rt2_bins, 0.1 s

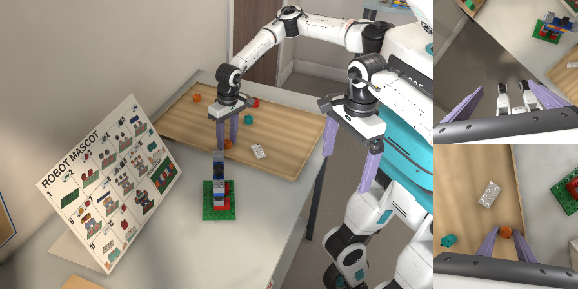R 435 -429 24, 0 0 -100, 95 32 0, 44. L 368 60 277, 0 0 -100, 0 -100 0, 128. Base. Camera 977 673 1001, -32 -71 -63, -91 42 0

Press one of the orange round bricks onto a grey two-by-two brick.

0 128 128 128 128 128 128 167 128 128 128 128 128 128 0 128 128 128
